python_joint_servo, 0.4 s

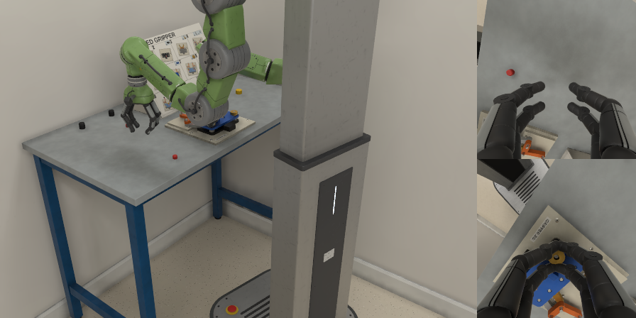R joints -37 -14 39 80 132 132 115, 377 22 56, 0 0 -100, 60 80 0, 0, tips 20 0 144, 18 6 147, -18 2 143, -18 -4 145. L joints 12 -5 17 104 113 156 -43, 423 269 91, 1 0 -100, 81 59 0, 36, tips 18 26 146, 18 -26 147, -18 -27 147, -18 27 147. Torso joints 829. Base. Camera -922 957 776, 68 -55 -48, -63 -77 -1
right.servo_j([-0.639, -0.244, 0.678, 1.394, 2.297, 2.301, 2.008])
right.gripper.move(0.000)
right.move_thumb(0.020, 0.000, 0.144)
right.move_index(0.018, 0.006, 0.147)
right.move_middle(-0.018, 0.002, 0.143)
right.move_ring(-0.018, -0.004, 0.145)
left.servo_j([0.207, -0.080, 0.296, 1.811, 1.977, 2.721, -0.745])
left.gripper.move(0.036)
left.move_thumb(0.018, 0.026, 0.146)
left.move_index(0.018, -0.026, 0.147)
left.move_middle(-0.018, -0.027, 0.147)
left.move_ring(-0.018, 0.027, 0.147)
torso.move(0.829)
base.move(0.000, 0.000, 0.000)

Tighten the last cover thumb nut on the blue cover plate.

right.servo_j([-0.640, -0.191, 0.568, 1.478, 2.270, 2.342, 2.731])
right.move_thumb(0.019, 0.021, 0.130)
right.move_index(0.018, -0.030, 0.119)
right.move_middle(-0.018, -0.028, 0.122)
right.move_ring(-0.018, 0.029, 0.121)
left.move_thumb(0.018, 0.027, 0.146)
